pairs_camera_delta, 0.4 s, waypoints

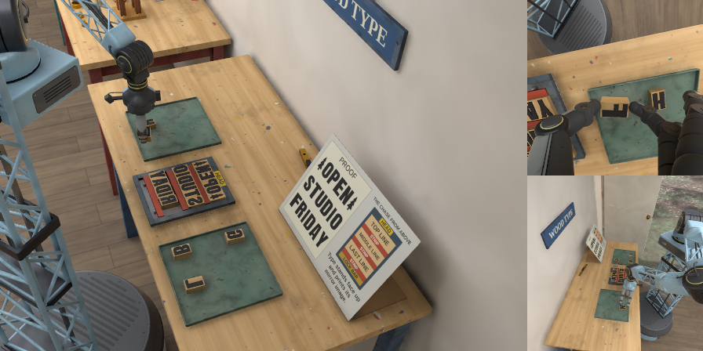R -392 -150 1811, -7 68 73, -16 -73 67, 47, tips 0 -37 176, 30 114 165, 0 34 178, -30 112 167. Base. Camera 2139, 5 -71 -71

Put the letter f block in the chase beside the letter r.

position x=+40 y=+66 z=-66 rotation rx=-1.6 ry=+16.5 rz=+19.2 grip=-15 thumb thumb_x=+0 thumb_y=+3 thumb_z=+0 index index_x=+0 index_y=-4 index_z=+3 middle middle_x=+0 middle_y=-5 middle_z=-1 ring ring_x=+0 ring_y=+0 ring_z=+0 | base forward=+0 left=+0 turn_left=+0.0
